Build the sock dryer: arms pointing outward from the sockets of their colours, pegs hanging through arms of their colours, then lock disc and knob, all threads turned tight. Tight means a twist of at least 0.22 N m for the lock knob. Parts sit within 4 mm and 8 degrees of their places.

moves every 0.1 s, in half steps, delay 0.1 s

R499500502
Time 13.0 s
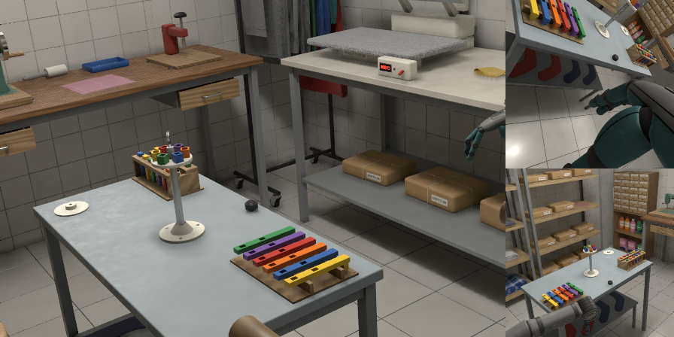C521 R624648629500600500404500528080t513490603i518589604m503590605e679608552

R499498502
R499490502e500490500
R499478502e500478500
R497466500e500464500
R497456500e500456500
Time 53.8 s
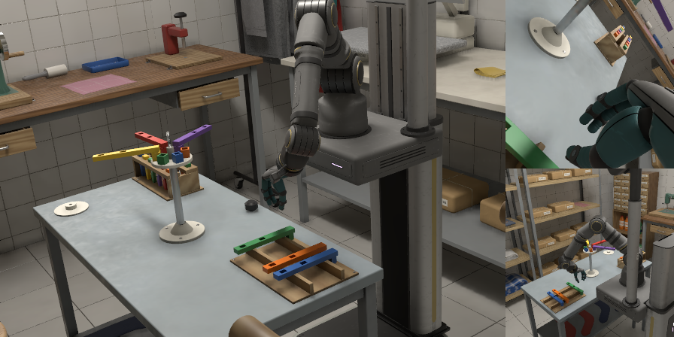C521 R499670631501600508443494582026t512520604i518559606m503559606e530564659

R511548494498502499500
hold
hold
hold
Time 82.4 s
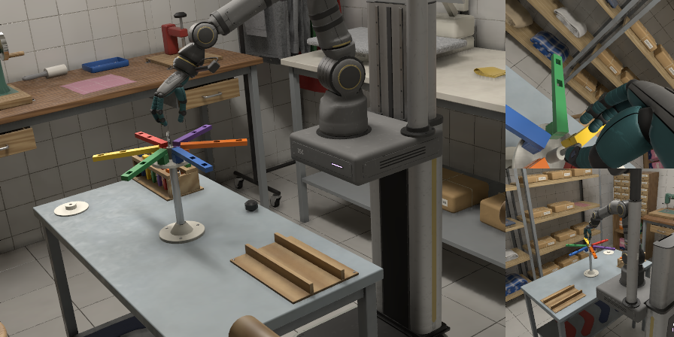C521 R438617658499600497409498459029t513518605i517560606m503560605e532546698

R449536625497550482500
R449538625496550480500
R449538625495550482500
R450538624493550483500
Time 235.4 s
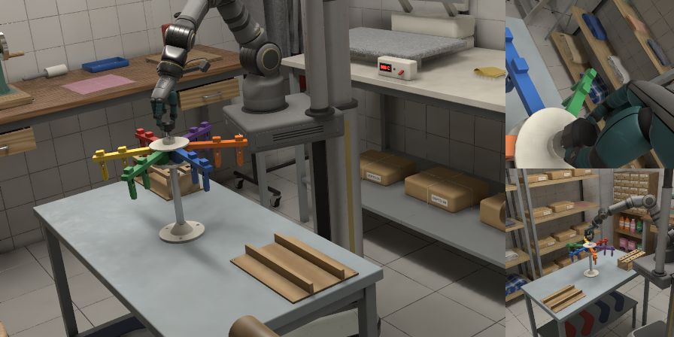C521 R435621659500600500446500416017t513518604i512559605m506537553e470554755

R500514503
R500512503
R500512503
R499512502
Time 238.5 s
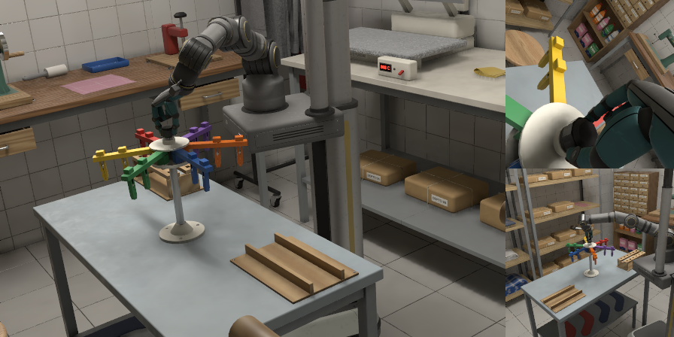C521 R435625659500600500417499556017t512519604i514559606m506538552e478580723

R499500502498464499500t500499500i500501500
R499500502500434500500t500498500i501501500
R497498503500402500500t501498500i501501500e497398582
R499498504500382500500t500497500i501502500
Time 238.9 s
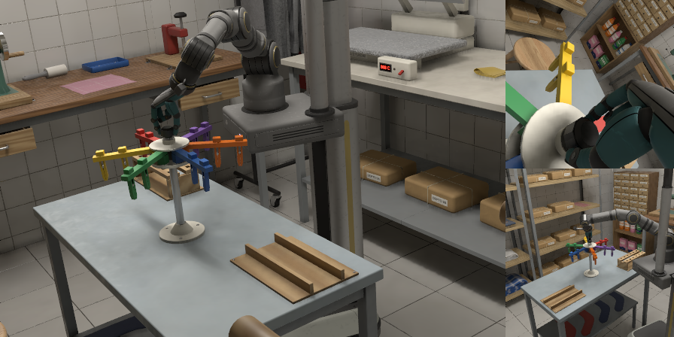C521 R435625658500600500408500540020t512517604i514562606m506538552e478572727

R500498503500370500500t500494500i500505500m500499504
R502498504501364498500t500494500i499505500m500499505
R500498503500364497500t500497500i498503500m500500505
R499500504500364497500m500500505
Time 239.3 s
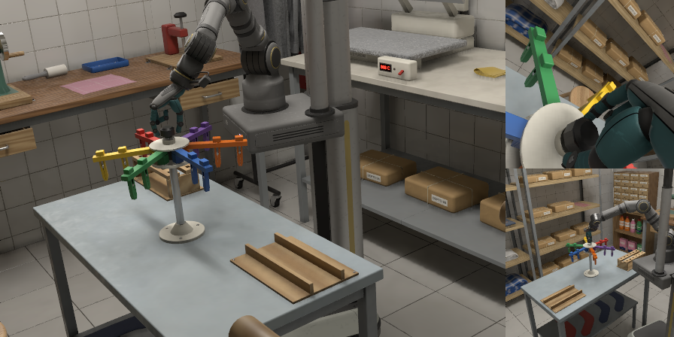C521 R436625659500600501406500466027t512512605i514566606m506537555e477557744

R497502503498364499500t500501500i499500499m500500504
R496502502498364499500m500499504e389532557
R494498500498364499500
R493492499497364497500
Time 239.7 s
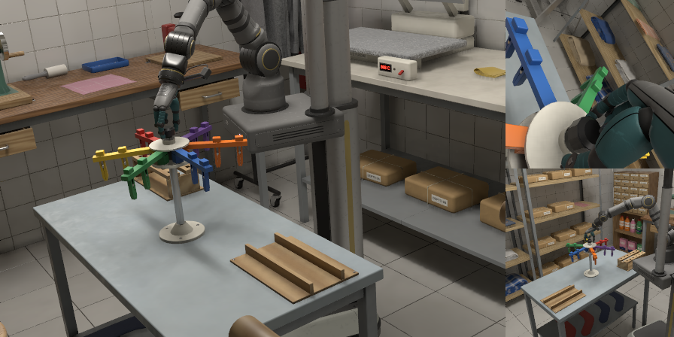C521 R436626659499600502461502408028t512512604i513567605m506537561e466555755

R494490500495366496500
R493494502497372495500
R495498503498388496500
R497502503500410497500
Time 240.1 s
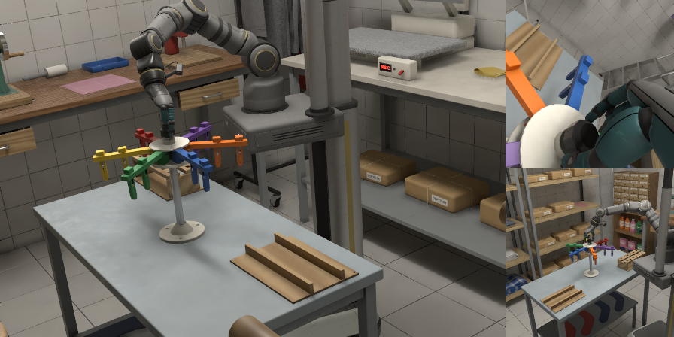C521 R436624659499600500540501408027t512512605i512567605m506537562e445573756

R500502503500444500500
R500500503500474500500
hold
hold
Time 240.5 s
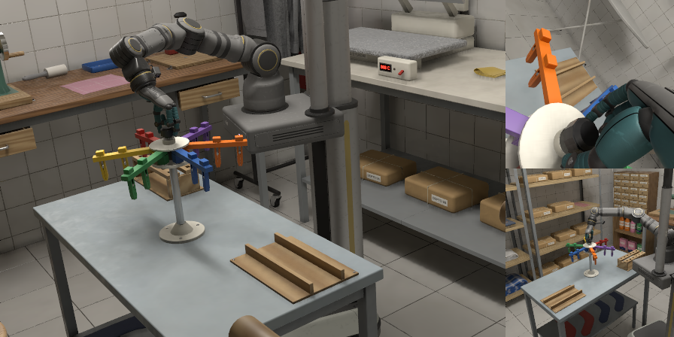C521 R435625659500600500573500432027t512512605i512567605m506537562e444583747

hold
R499500502500502500500t500503500i500497500
R499498502500504500500t500505500i500495500
R499498502500506500500
R500498503500508500500t500505500i500496500
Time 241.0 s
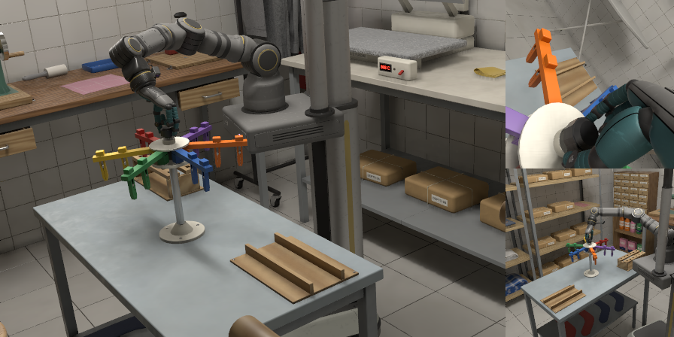C521 R435625659500600500573500431023t512515605i512564605m506537562e444583747

R500498503500514500500t500504500i500496500
R499498504500524500500t500499500i500499500
R499498502500546500500t501506499i501495499
R499498502500570500500t502513497i501488497m500500497
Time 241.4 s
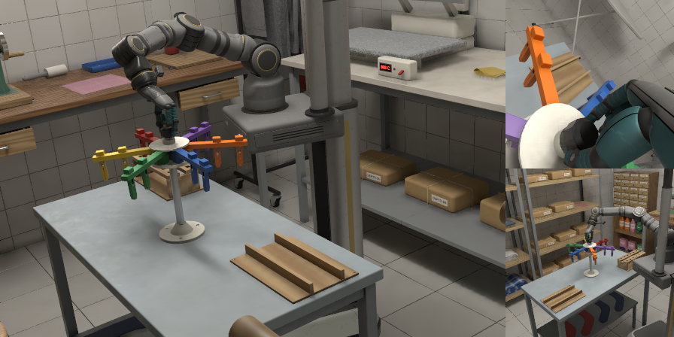C521 R435625659500600500565500424021t512516605i512562605m506537562e444581749

R499498502500598500500t503519496i502483496
R500498503500616500500
R502500504500628500500t503518495i502484496m500500497
R502502504500632500500t503518496e624404486
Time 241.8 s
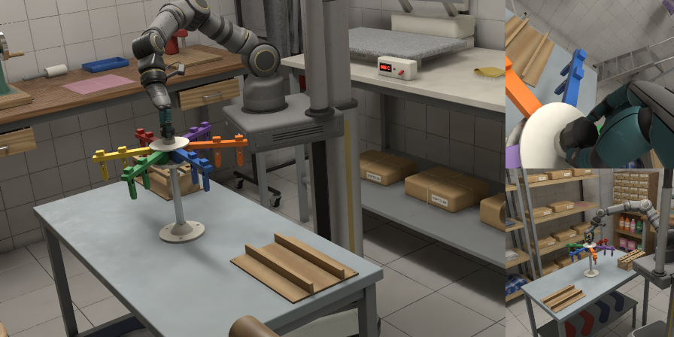C521 R435625659500600501512501401017t511518604i513560605m506537559e449568758

R500500503499634502500m500500497
R500498503499636502500t504516496m500500497
R499496502499636502500
R499496502499636502500
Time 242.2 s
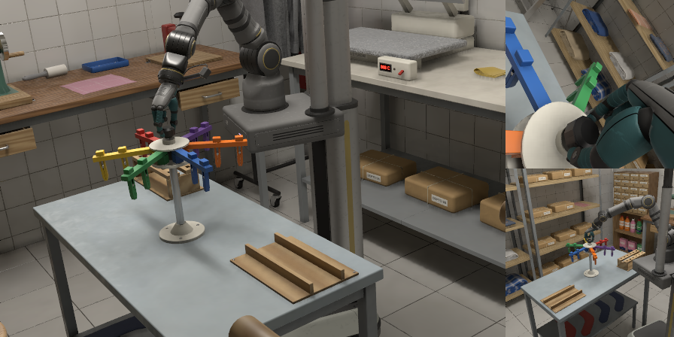C521 R435625659501600501437501423016t511520604i513561605m506537555e470554753

R497496500500636503500t504516496m500501498
R497496500502636504500
R497496500502634504500
R499496502502626504500
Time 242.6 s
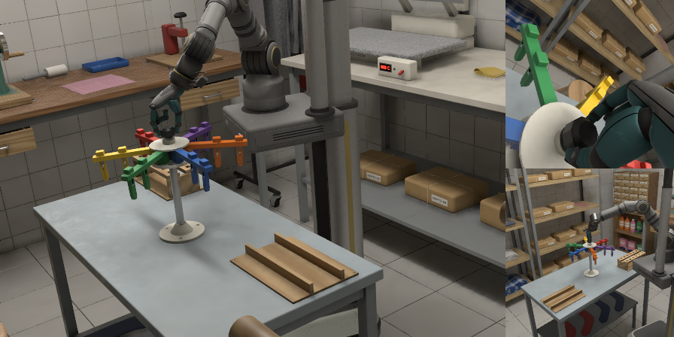C521 R435625659501600500400501494018t512518604i513559605m506538553e478559741

R502498501502610501500
R502498501502588501500
R500498503500556500500
hold
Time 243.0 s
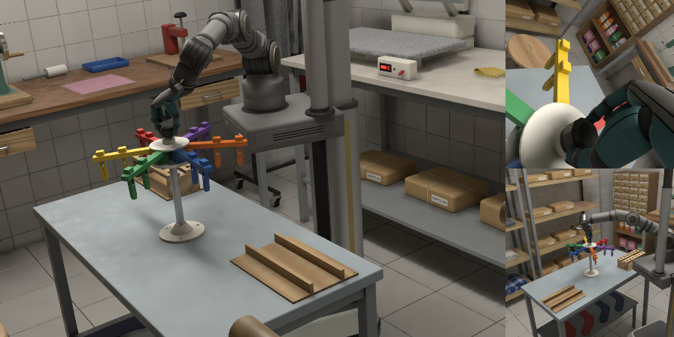C521 R435625659500600500416500554018t511518604i513559605m506538553e478576725

Rt505519495m500500499
hold
hold
R499498502500496500500t502509498i501492498
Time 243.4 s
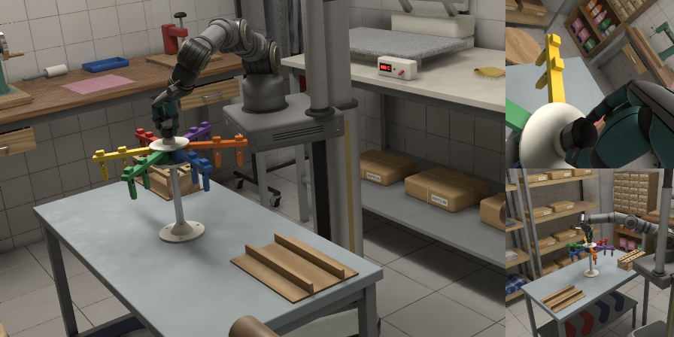C521 R435625659500600499420500560018t512518604i513559605m506538552e478582722

R499498502500490500500t499500500i500499500m500500501
R499498502500466500500t500499500i500501500
R499498502501438498500t500498500i500501500e502418555
R500498503501406498500t500498500i500502500
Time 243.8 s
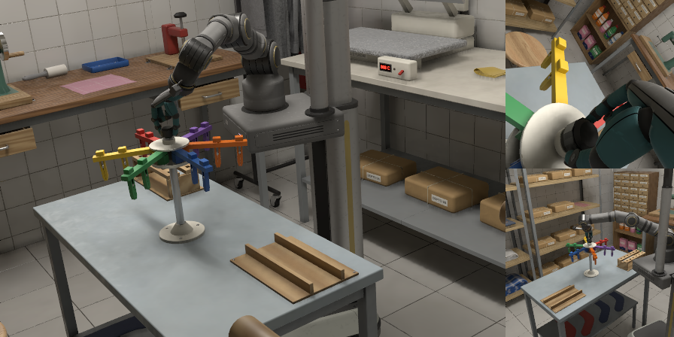C521 R435625659500600500413500550021t511516605i512561605m506538553e478578723

R500498503500386500500t499498500i500502500
R502498504500374500500t500496500i500504500m500499503
R502500504500370500500t501497500m500500505
R500500503500368500500m500500505
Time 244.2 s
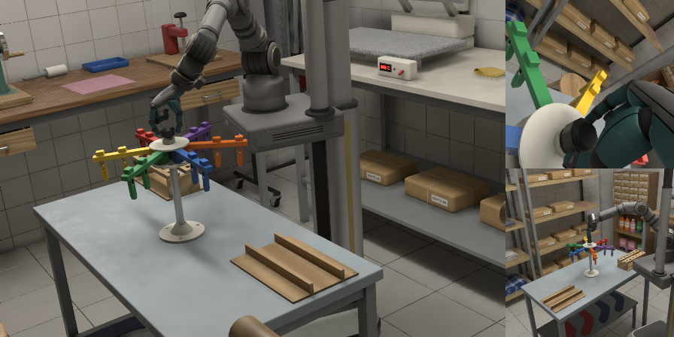C521 R435625659500600500401500484025t511513605i512564605m506537555e478561738

R500502503500368497500t501500500m500500505
R499502502500368497500i500501500m500499504e436490566
R499502502500370497500
R497498500498370499500m500500502
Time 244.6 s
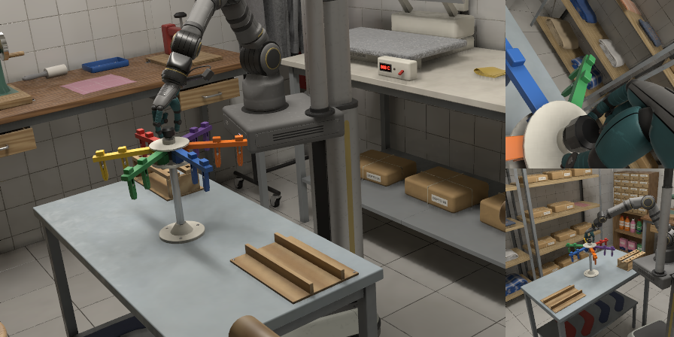C521 R436625659499600502451501413026t512512605i512566605m506536561e469554754

R497496500497370497500
R496494499497368497500
R494494500497368495500
R496496502500370494500
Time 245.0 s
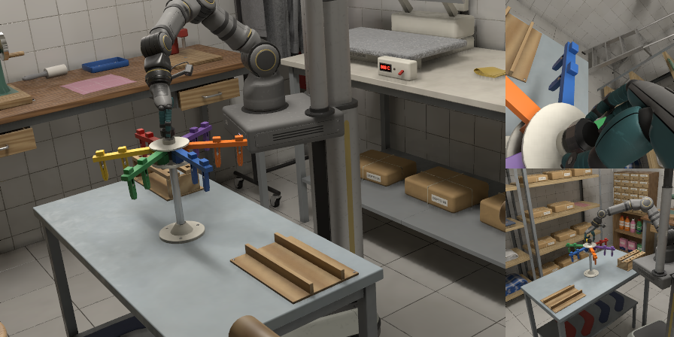C521 R436625659498600501518501402027t512512605i512566605m506537562e453563758

R496500502501378496500
R499502502500394497500
R500502503500414500500
R502502504500446500500
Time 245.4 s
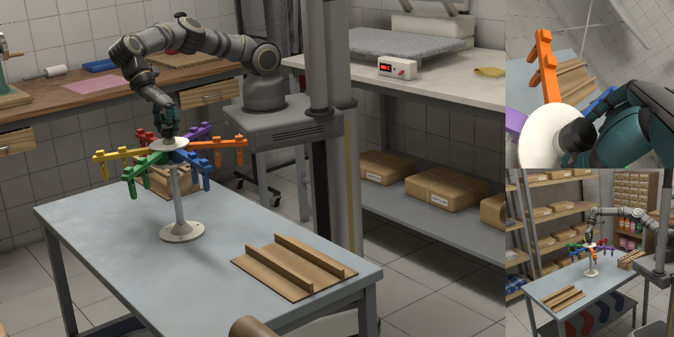C521 R435624659500600500578500438027t512512605i512566605m506537562e444583746

hold
R500500503
hold
hold
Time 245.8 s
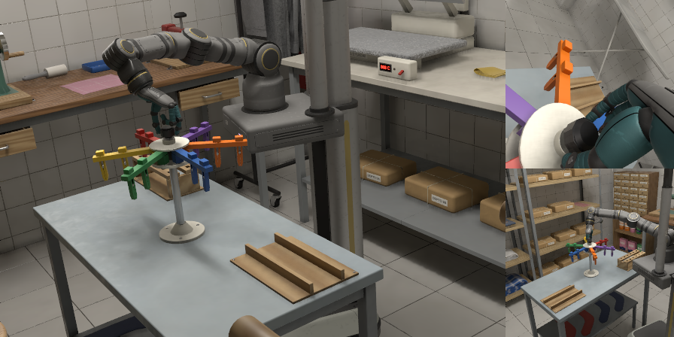C521 R435625659500600500588500452027t513512605i512566605m506537562e449589737

R499498502501502498500t500503500i500497500
R500498503500504500500t500505500i500495500
R500498503500506500500t500505500
R500498503500508500500t500505500i500495500
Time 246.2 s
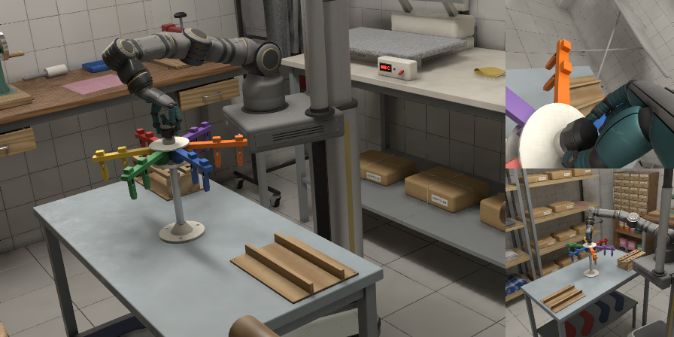C521 R435625659500600500587500451022t513515605i512563605m506537562e449589737

R499498502500514500500t500501500i500496500
R499498502500524500500t501503500i501497500
R499498502500548500500t501510498i502491498m500500498e472462568
R499498502498576499500t501517496i502486496m500500497
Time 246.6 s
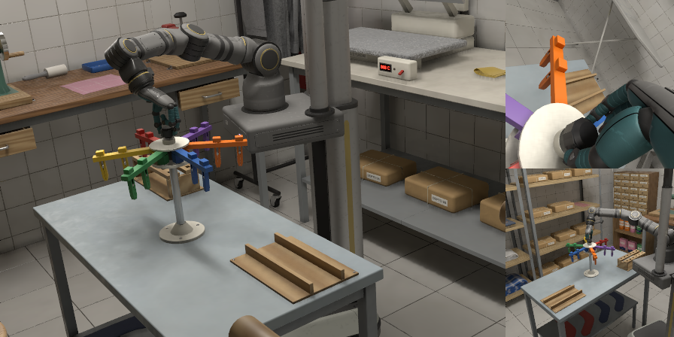C521 R435625659500600500581501442020t513517605i513561605m506537562e447587741

R500498503497606500500t502517496i502484496
R500498503499626502500t502518495i501484496m500500497
R502500504500638500500m500500497
R502502504500644500500
